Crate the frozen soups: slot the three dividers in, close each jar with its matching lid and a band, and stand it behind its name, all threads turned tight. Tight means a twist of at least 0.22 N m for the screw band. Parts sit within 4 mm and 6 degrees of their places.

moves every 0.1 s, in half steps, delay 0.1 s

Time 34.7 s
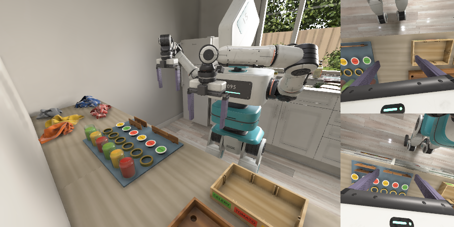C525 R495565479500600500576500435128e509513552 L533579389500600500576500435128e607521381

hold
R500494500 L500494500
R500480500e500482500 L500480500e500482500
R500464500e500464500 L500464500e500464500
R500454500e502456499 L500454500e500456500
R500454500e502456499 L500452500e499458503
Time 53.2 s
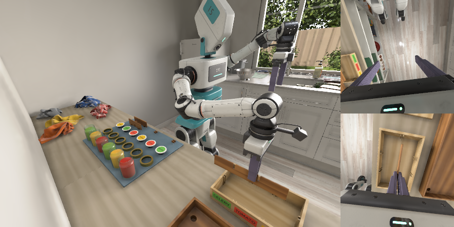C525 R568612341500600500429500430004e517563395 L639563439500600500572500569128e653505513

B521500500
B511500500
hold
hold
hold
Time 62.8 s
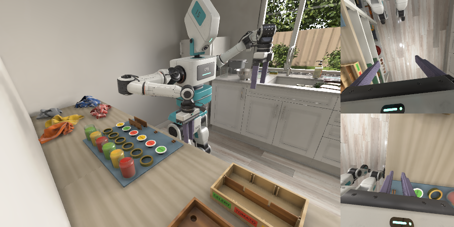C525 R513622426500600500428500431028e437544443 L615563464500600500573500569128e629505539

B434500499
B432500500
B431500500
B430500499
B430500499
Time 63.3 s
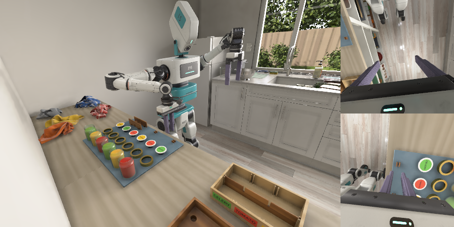C525 R487622453500600500428500431028e411544471 L589563491500600500573500569128e603505567

B431500500
B432500500
B435500499
B438500499
B441500500
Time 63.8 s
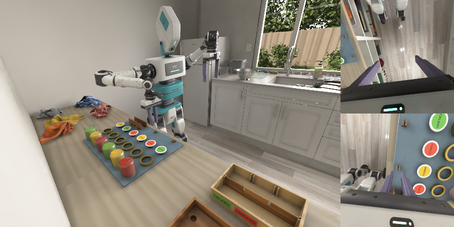C525 R461622481500600500428500431028e385544498 L563563518500600500573500568128e577505593

B445500500
B450500500
B455500500
B460500499
B467500499
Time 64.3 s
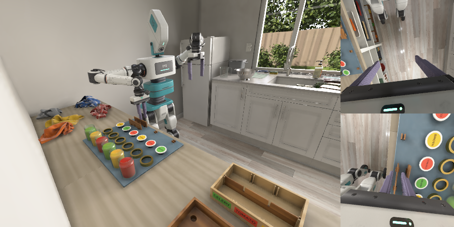C525 R441622502500600500428500431028e366544518 L543563539500600500573500568128e559505613

B474500500
B481500500
B487500500
hold
hold
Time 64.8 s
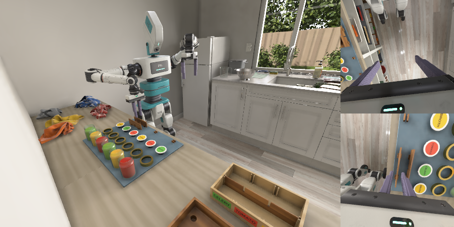C525 R433622511500600500428500431028e360544525 L535563548500600500573500568128e552505620

hold
hold
hold
hold
hold
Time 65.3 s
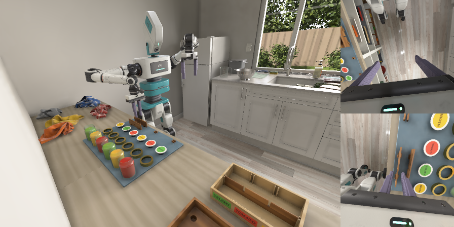C525 R433622510500600500428500431028e360544525 L535563547500600500573500568128e552505620

R498512501500498500500
R494526502
R496536501500498500500
R498542501
R500536500
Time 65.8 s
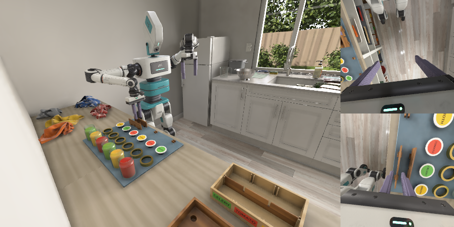C525 R433628511500600500429500430028e360545525 L535563547500600500573500568128e552505620

R500524500500500500472
R500512500
R500506500
hold
hold
